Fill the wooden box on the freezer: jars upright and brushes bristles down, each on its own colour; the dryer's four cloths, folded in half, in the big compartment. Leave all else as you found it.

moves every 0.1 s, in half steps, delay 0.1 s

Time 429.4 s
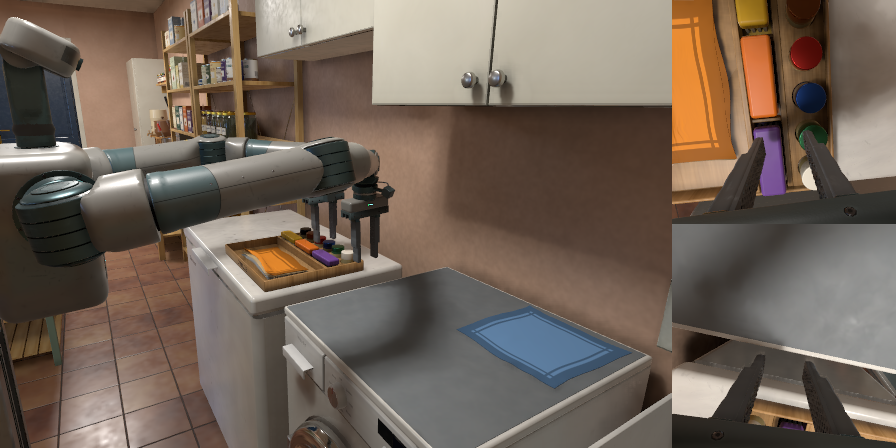C516 R524611534502600502417503445048e495534451 L494611578502600501583498555049e407541577

hold
hold
hold
L498498499500500500500
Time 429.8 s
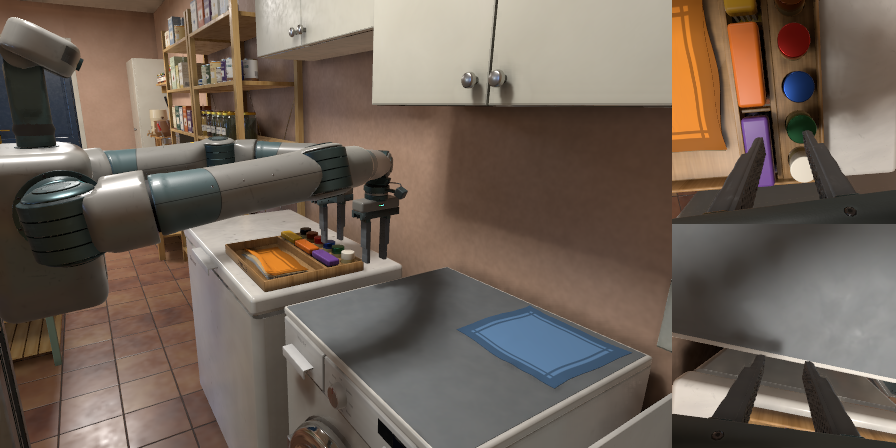C516 R528611533500600501417500444048e494536454 L498611577500600500583500556049e413542571

hold
R498498499
hold
hold
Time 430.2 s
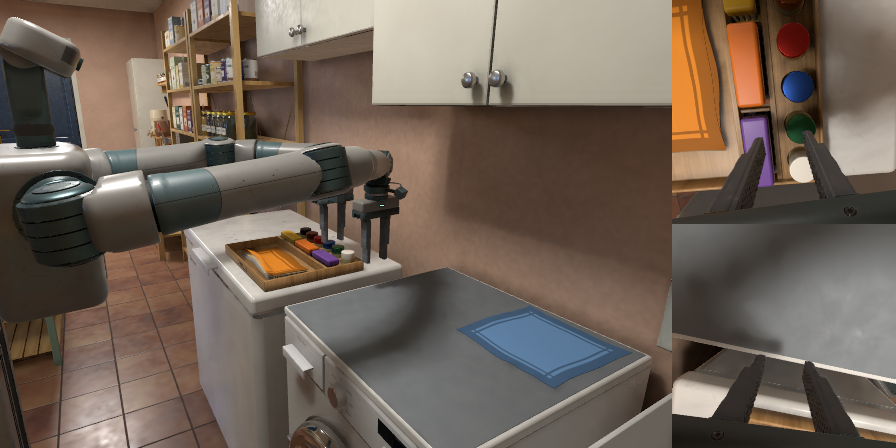C516 R529611533500600501417500444048e494536454 L499612577500600500583500556049e413542570

hold
L496498499
R496498499 L494498501
hold
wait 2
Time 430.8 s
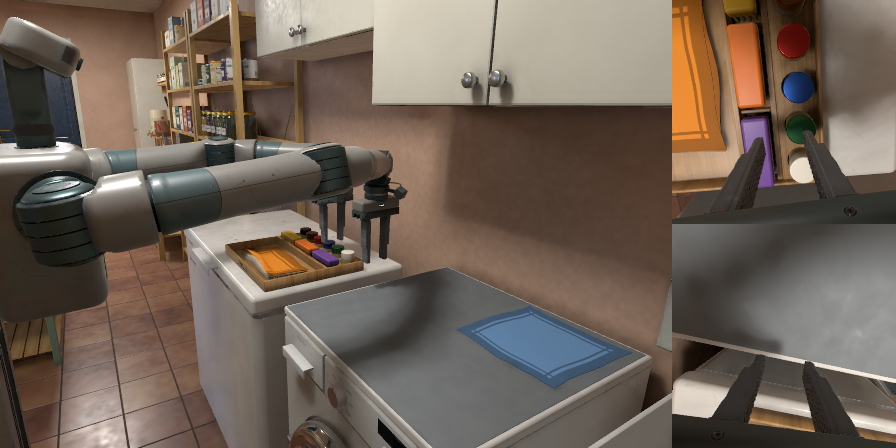C516 R528611533500600501417500444048e494537454 L498612577500600500583500556049e413542571

hold
hold
B501496500
B503489499
B506481498
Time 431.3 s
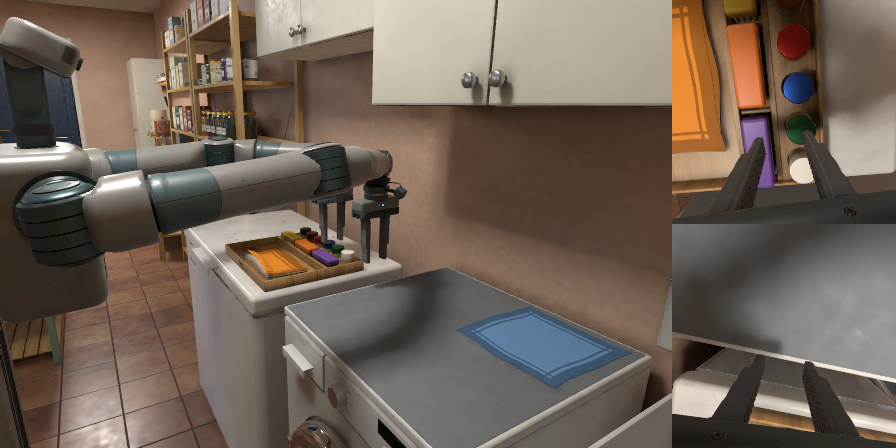C516 R529611533500600500417500444048e494537454 L498612577500600500583500556049e413542570

B508473497
B510464496
L499498494 B512457495
B514451495
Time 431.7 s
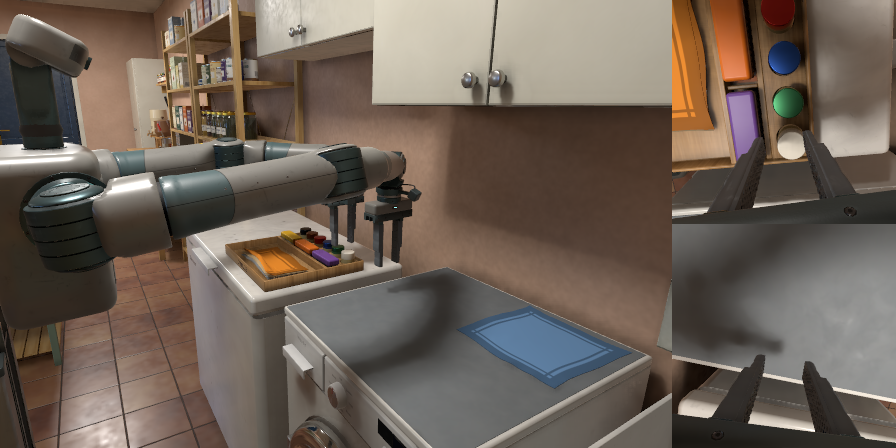C516 R538611524500600500417500445048e503537445 L509612569500600500584500555049e424542562

B515446495
B517442494
B518438493
B519435493
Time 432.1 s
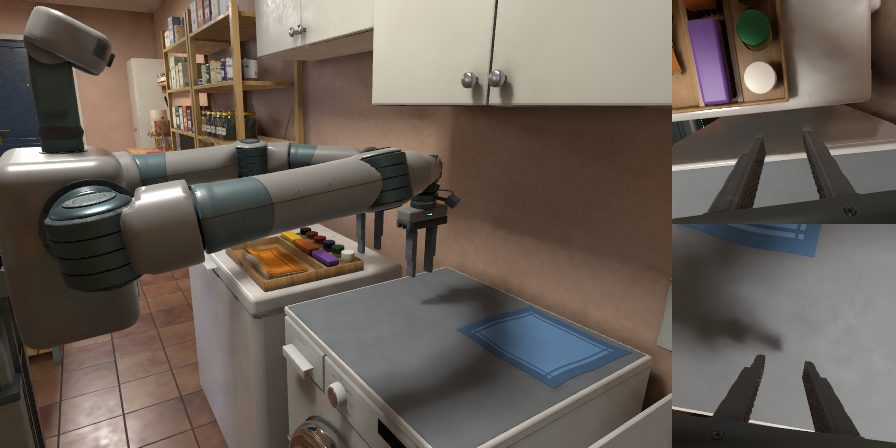C516 R558611506500600500416500446048e522537428 L529612551500600500584500553049e444542546

B519433493
B519433493
B519433493
B519435493
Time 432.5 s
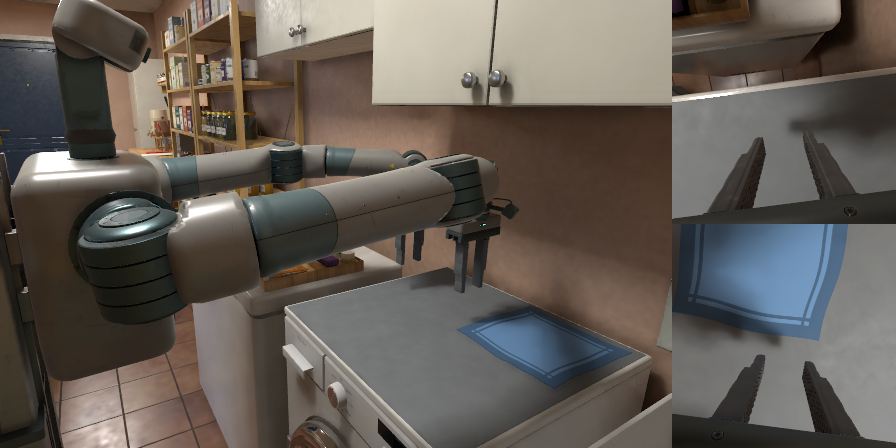C516 R583612482500600500415500448048e545537405 L555612528500600500586500552049e469542525

B518437494
B516441494
B515446494
B514452494
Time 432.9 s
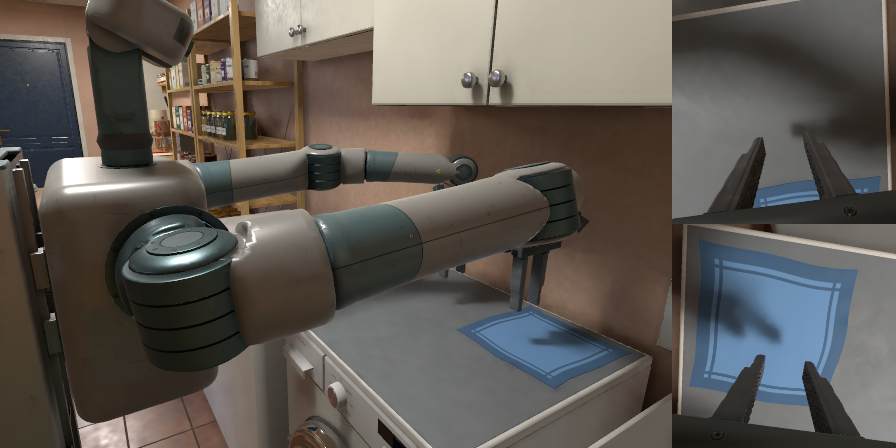C516 R606612459500600501414500449048e566536383 L579612506499600500587500550049e493542505

B512457496
B510464497
B508472497
B506480497
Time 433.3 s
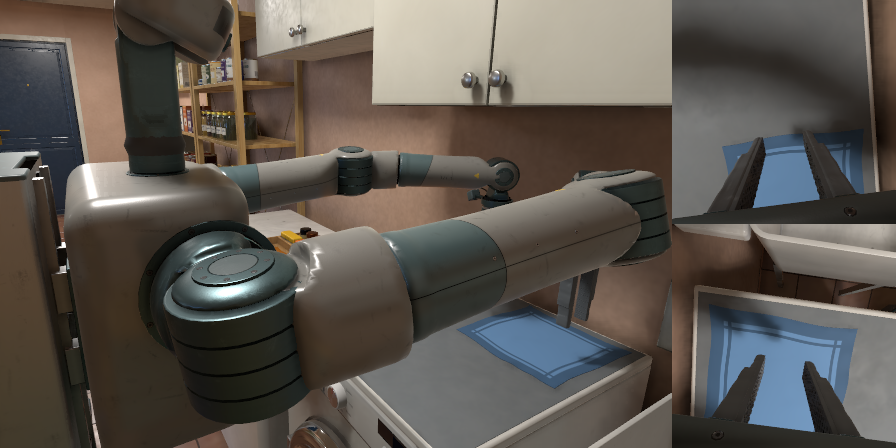C516 R622612443500600501413500450048e581536367 L595612490499600500587500549049e509542490

B504488499
hold
hold
hold
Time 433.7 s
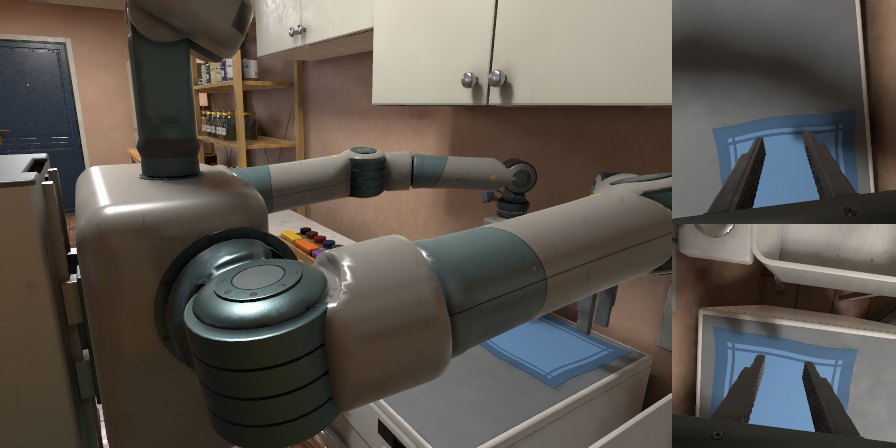C516 R627611438500600501413500451048e585536363 L600612485499600500587500548049e514542486

hold
hold
hold
hold
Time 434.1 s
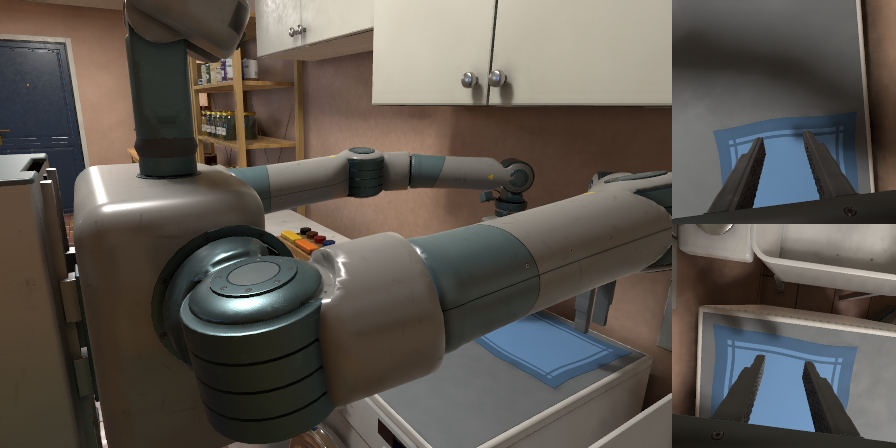C516 R626611439500600501413500451048e585536363 L600611485500600500587500548049e514542486

hold
R497504498 L496504499
R498512496 L497512498
R498528496 L498528496
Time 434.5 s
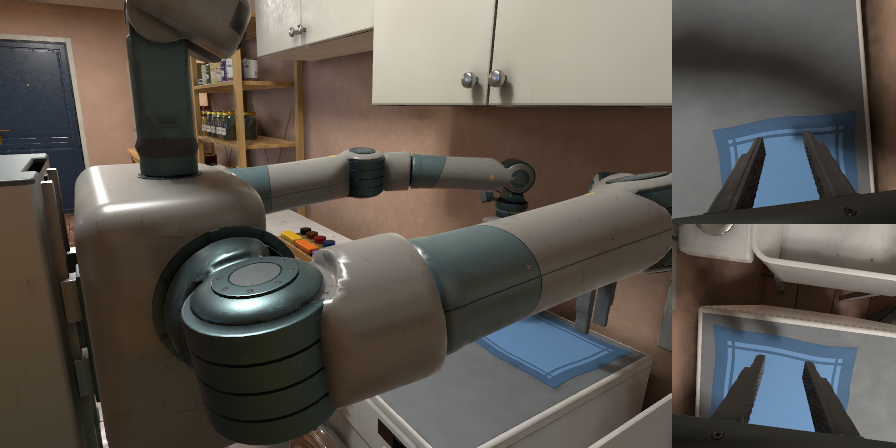C516 R626611439500600501413500451048e585537363 L600612485500600500587500548049e514542486

R498540496 L498540496
R496550495 L500550497
R496554495 L500552497
R496554495500502500500 L500554497
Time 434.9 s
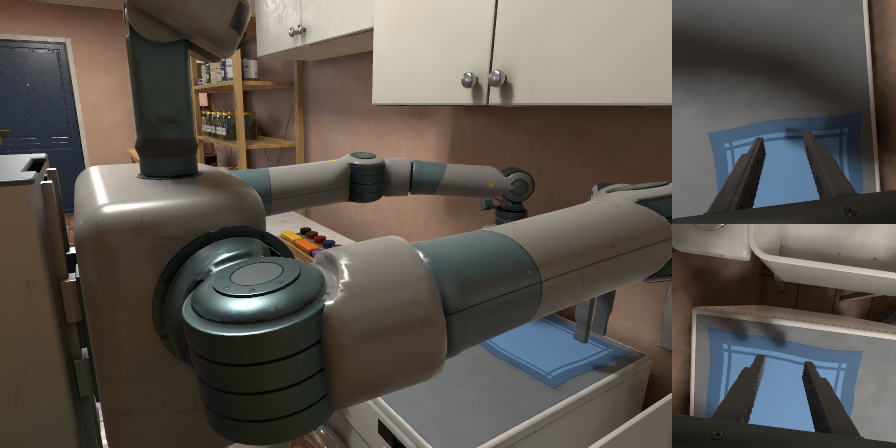C516 R626617438500600500413500451048e586540363 L600617485500600500587500548049e515545486

R496554495 L498554496
R499550494 L498550496
R498544496 L498546496
R498534496 L497534498
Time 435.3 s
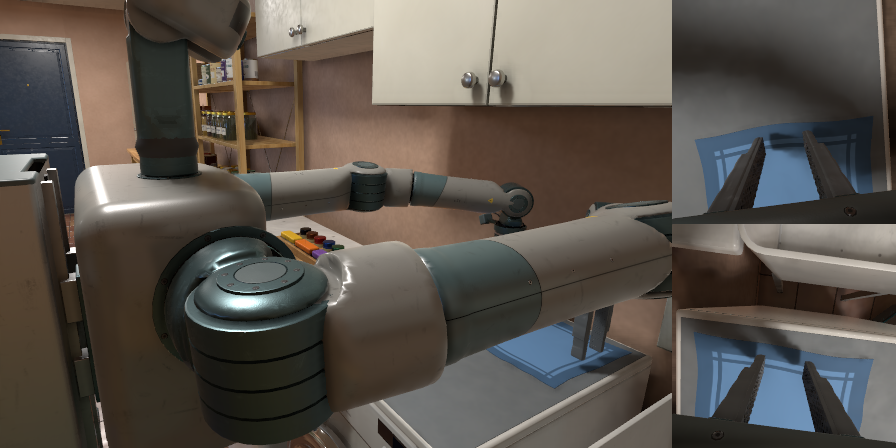C516 R626626438500600500413500452048e586545363 L601626485500600500587500548049e515550485

R497524498 L498522499
R497514498 L497512498
L497508498
hold
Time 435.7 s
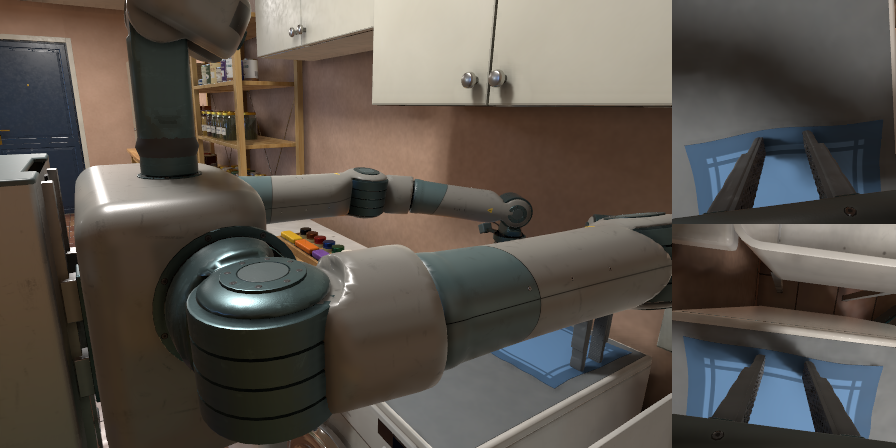C516 R626631437500600500412500452048e586548363 L601631485500600500587500549049e515553485

hold
R498502499500500500497 L497504498498500499497
hold
R498504499500500500497 L497504498500500500497
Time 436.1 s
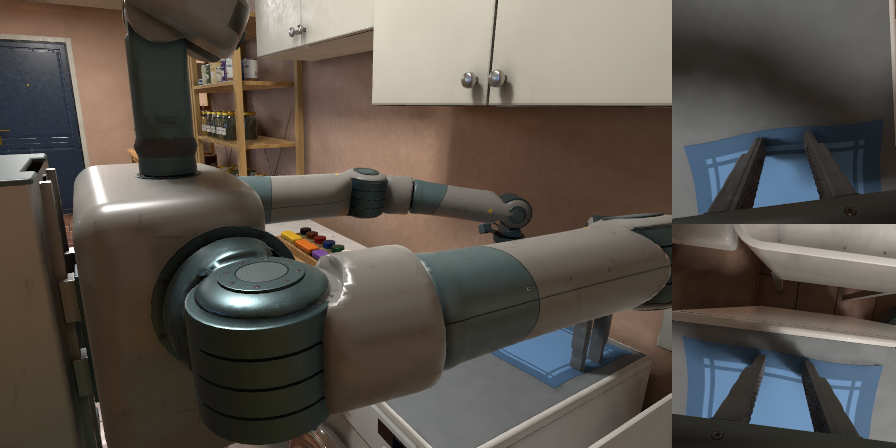C516 R626631437500600500412500452046e586548363 L601631485500600500587500549046e515553484

hold
hold
hold
R498504499500500500497 L497504498500500500497
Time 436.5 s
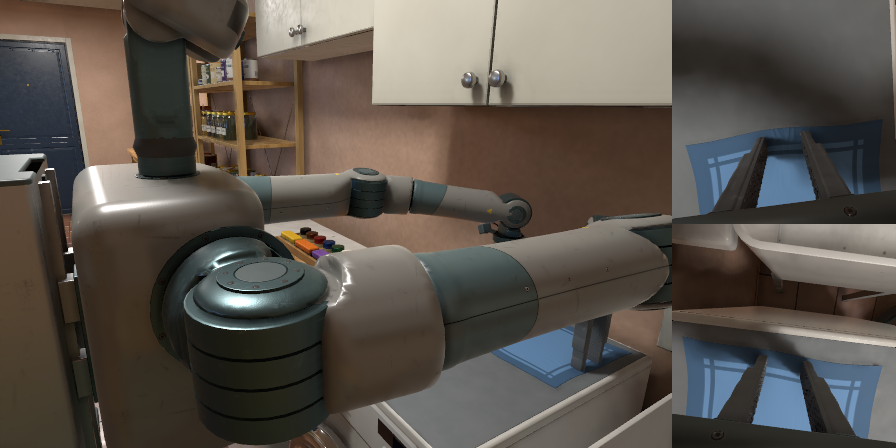C516 R626631437500600500412500452043e586548363 L601631485500600500587500549043e515553484

hold
R498504499500500500497 L498504499498500499497
hold
R497504498500500500497 L498504499500500500497
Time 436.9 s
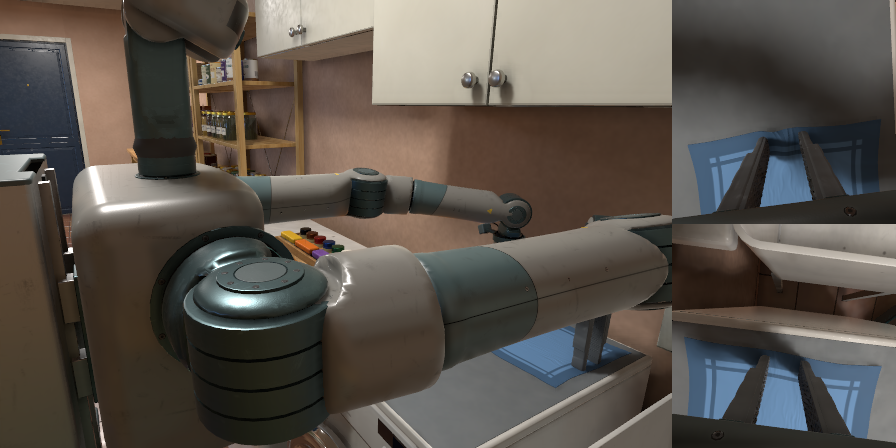C516 R626631437500600500412500452038e586548364 L600631485500600500587500549038e515553484

hold
R497504498500500500497 L497504498500500500497
hold
R498504499500500500497 L497504498500500500497
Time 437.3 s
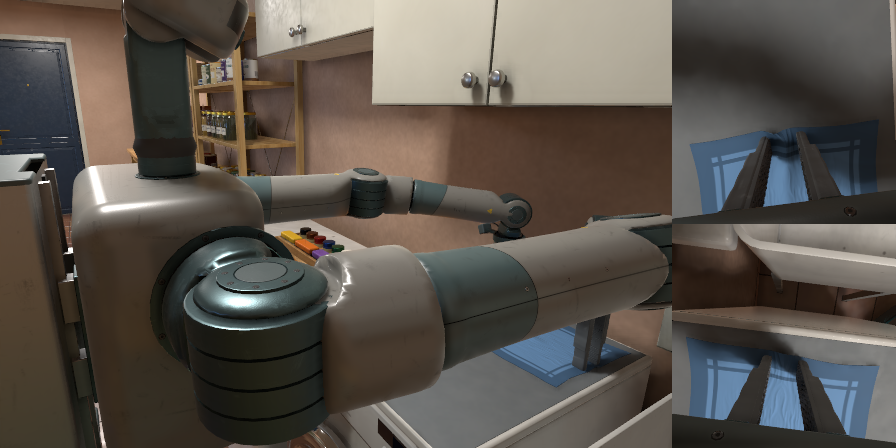C516 R626631437500600500412500452032e586548363 L601631485500600500587500549033e516553484

hold
R498504499500500500497 L498504499500500500497
hold
R497504498500500500497 L498504499500500500497
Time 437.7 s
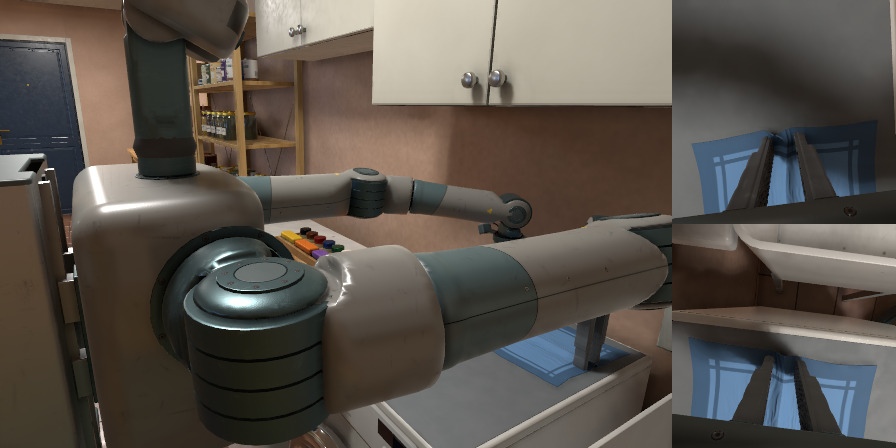C516 R626631437500600500412500452027e586548364 L601631485500600500587500549027e516553484

hold
R498504499500500500497 L497504498500500500497
hold
R498504499500500500497 L497504498498500499497
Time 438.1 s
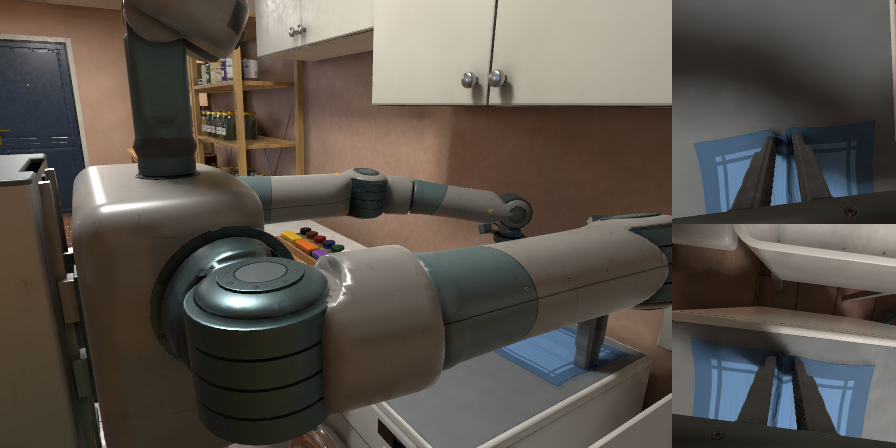C516 R626631437500600500412500452022e586548364 L601631485500600500587500549022e516553484

hold
hold
hold
R497504498500500500497 L498504499500500500497
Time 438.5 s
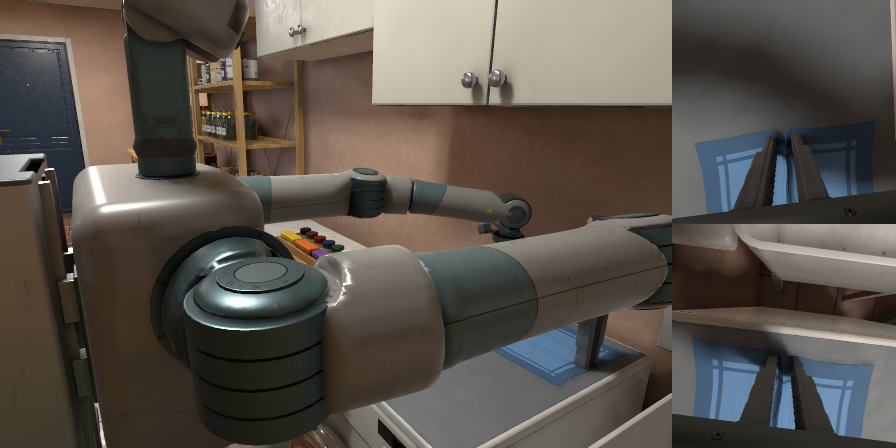C516 R626631437500600500412500452019e586548364 L601631485500600500587500549019e515553485

R497504498500500500497 L498504499500500500497
R497504498500500500497 L498504499500500500497
hold
hold
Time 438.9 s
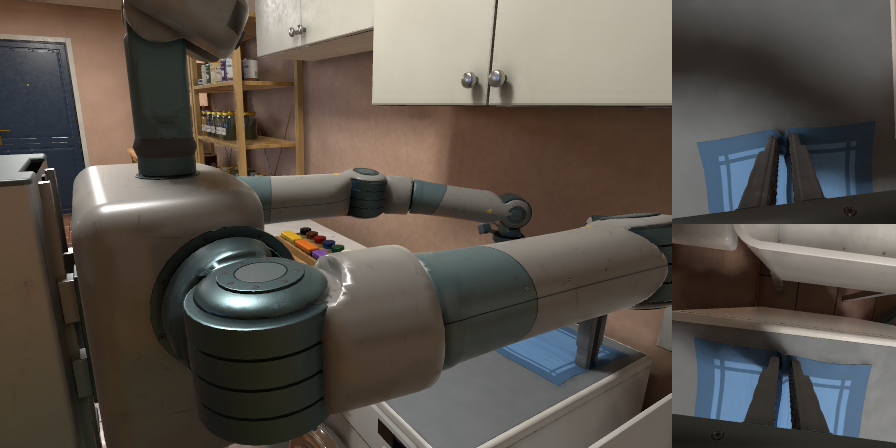C516 R626631437500600500412500452014e586548364 L601631485500600500587500549014e515553485

R498504499500500500497 L497504500500502500497
R498504499500500500497 L497504500500502500497
R498504499500500500497 L497504500500500500497
hold
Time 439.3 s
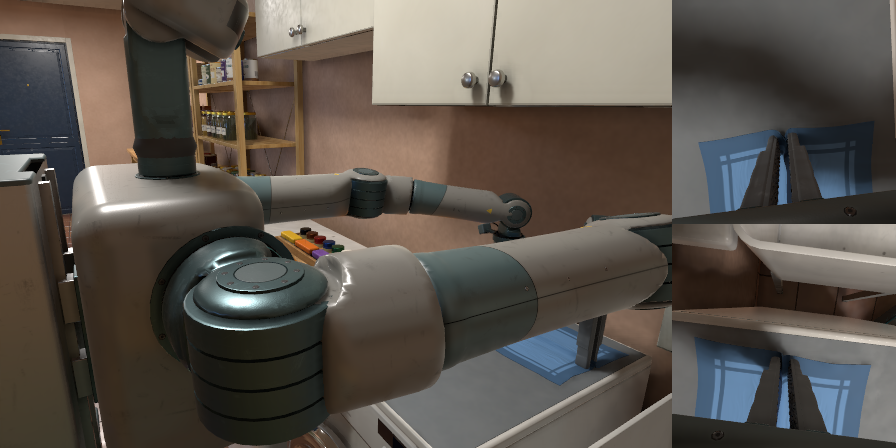C516 R626631437500600500412500452011e586548364 L601631485500600500588500548012e515553484

hold
hold
R498504499500500500497 L497504498500500500497
hold
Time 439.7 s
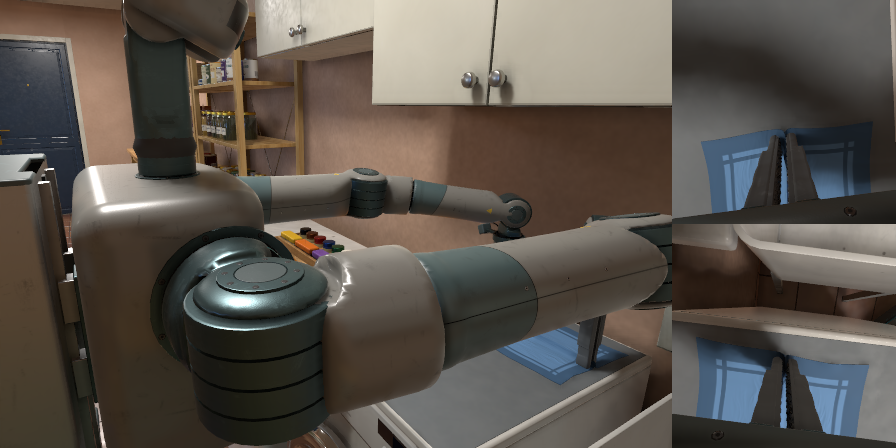C516 R626631437500600500412500452006e586548364 L601631485500600500587500549008e515553484

hold
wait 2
R497504498502500501506
hold
hold
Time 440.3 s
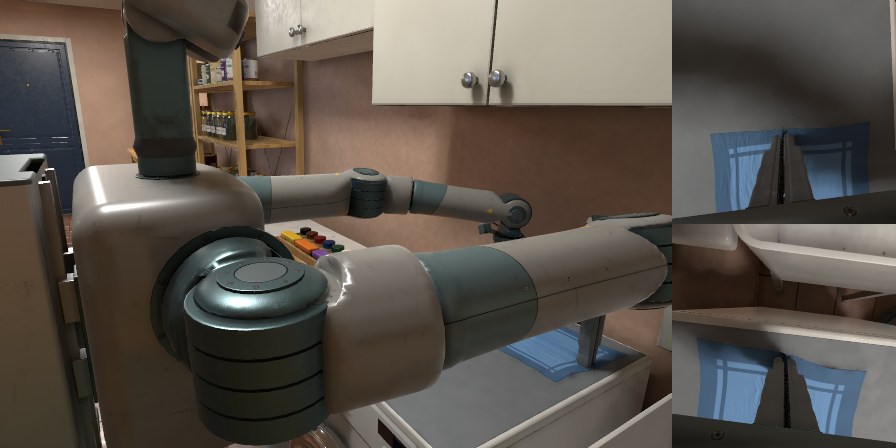C516 R626631437500600500412500452003e586548364 L601631485500600500587500549003e515553484

hold
hold
R498498499501498498500 L496498499
R498490499 L496490499501502498500
R498472499502500494500 L496474499502502497500
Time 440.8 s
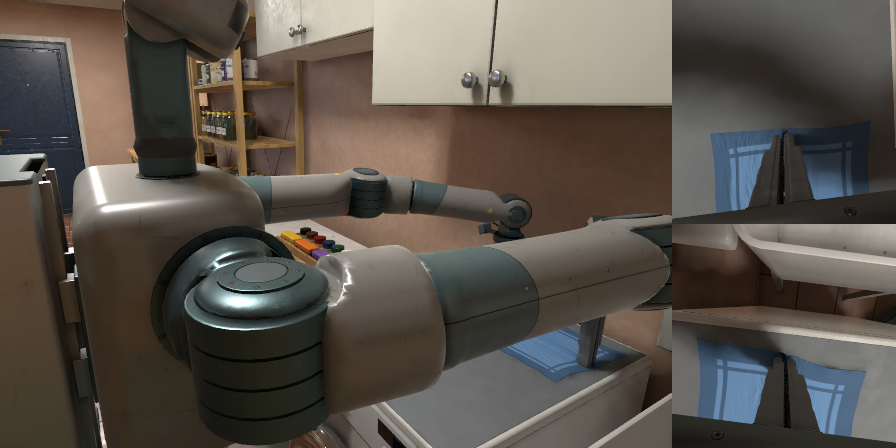C516 R626631437500600501413500452003e586548363 L601631484500600500587500549003e515553485

R497454498503500492500 L496456499503502492500
R495440496505500489500 L494442498505500489500
R494434495508500486500 L492434497508500486500
R494432495511500481500 L494432495511500481500
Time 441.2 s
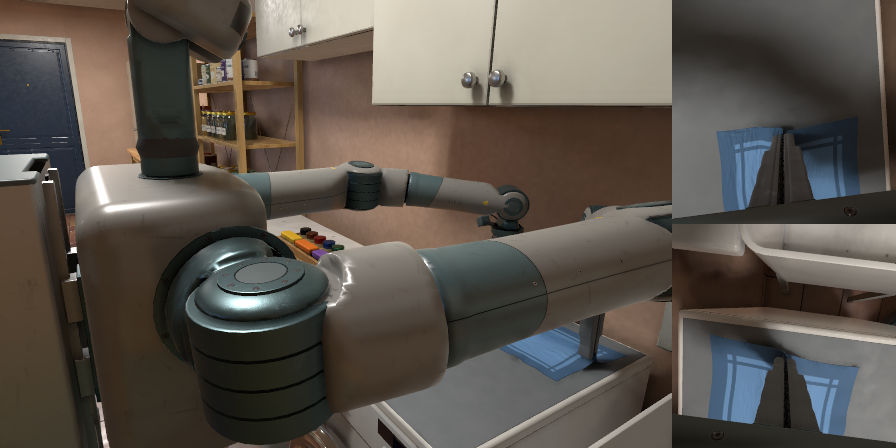C516 R626625437505600502413505452003e587543360 L600625484504600502588495548003e513550488

R494430495514500478500 L492432497514500478500
R492430494516500475500 L491430496513500475500
R489428495516500475500 L489430495514500473500
R486426495516500472500e502438450 L486428495514500473500
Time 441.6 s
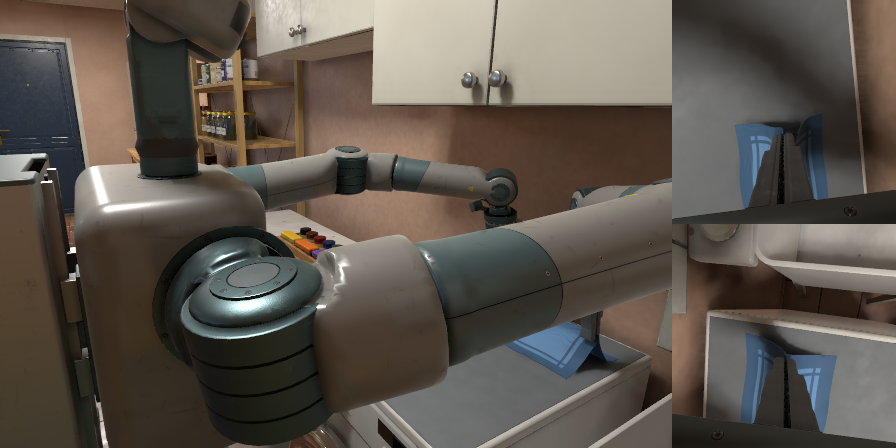C516 R626614437517598510414520453003e590534350 L600614484516598510586481547003e506542496

R484426498514500473500 L485428497514500473500
R474430506513500475500 L476430505513502475500
R463436517512500479500 L467436518512502477500
R448448531510502483500 L454446533508502481500
